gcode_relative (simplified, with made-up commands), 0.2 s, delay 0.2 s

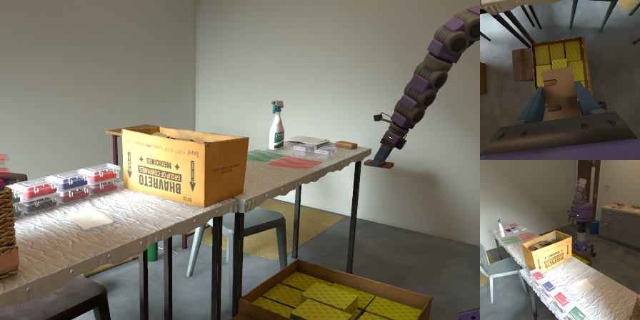R 547 216 155, 42 1 -91, 0 -100 -1, 57. Base. Camera 69 1993 555, 50 -83 -23, -85 -52 3

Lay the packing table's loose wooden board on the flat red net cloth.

G91 G1 X0.0 Y0.0 Z0.0 A0.0 B0.0 C0.0 S47.7
M100 (base) -1.9 -47.6 0.1
